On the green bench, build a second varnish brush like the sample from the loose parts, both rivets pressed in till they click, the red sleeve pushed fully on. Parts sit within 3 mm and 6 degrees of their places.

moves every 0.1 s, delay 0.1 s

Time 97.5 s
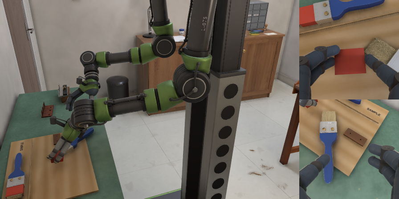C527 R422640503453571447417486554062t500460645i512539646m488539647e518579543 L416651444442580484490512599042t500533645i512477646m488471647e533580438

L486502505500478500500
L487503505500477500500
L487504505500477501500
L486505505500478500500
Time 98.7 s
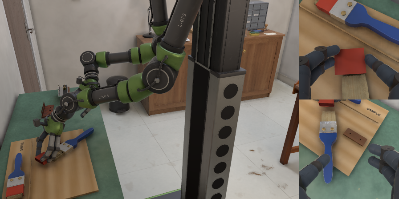C527 R422640503453571447417486554062t500460645i512539646m488539647e518579543 L402656447469580448425513565042t500533645i512477646m488471647e510576445

hold
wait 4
L501500499
hold
hold
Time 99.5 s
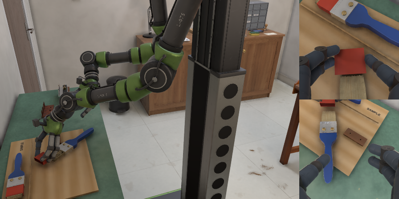C527 R422640503453571447417486554062t500460645i512539646m488539647e518579543 L402656447470580447424513564042t500533645i512477646m488471647e509575446

hold
L501507500500499500500
L501514500
L501515501
L501511502
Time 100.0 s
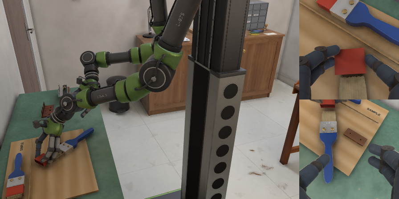C527 R422640503453571447417486554062t500460645i512539646m488539647e518579543 L402659447470580447424513563042t500533645i512477646m488471647e507575446

L503506504
L504502506
L506500508
L508500510
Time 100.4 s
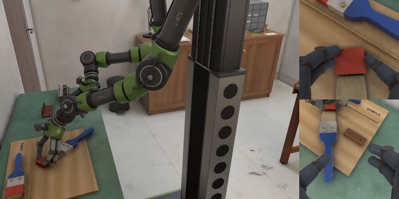C527 R422640503453571447417486554062t500460645i512539646m488539647e518579542 L402661448470580447423513563042t500533645i512477646m488471647e506574447

L509500512
L510500513
L510500514
L510500514
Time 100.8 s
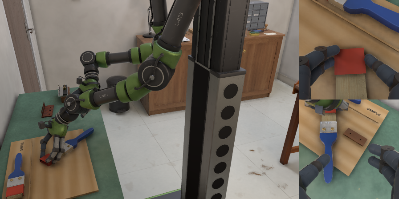C527 R422640503453571447417486554062t500460645i512539646m488539647e518579542 L404661452470579447423513563042t500533645i512477646m488471647e508575448

L510499514
L510499514
L510499514
L509500513
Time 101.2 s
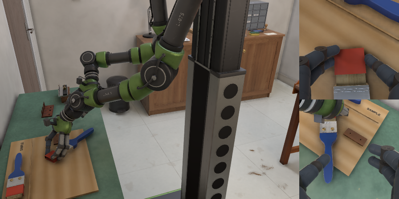C527 R422640503453571447417486554062t500460645i512539646m488539647e518579543 L408661457470580447423513563042t500533645i512477646m488471647e510575449

L506500509
hold
hold
hold
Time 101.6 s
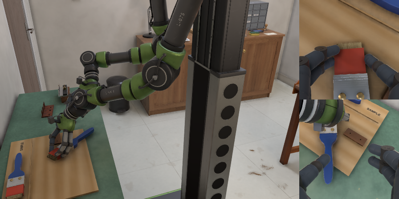C527 R422640503453571447417486554062t500460645i512539646m488539647e518579543 L410661461470579447424513563042t500533645i512477646m488471647e511575450

Lt500497500m500506499
Lt500499500m500502500
Lt500501500i500499500m500499500
Lt500503500i500497500m500498500
Lt500504500i500496500m500497500
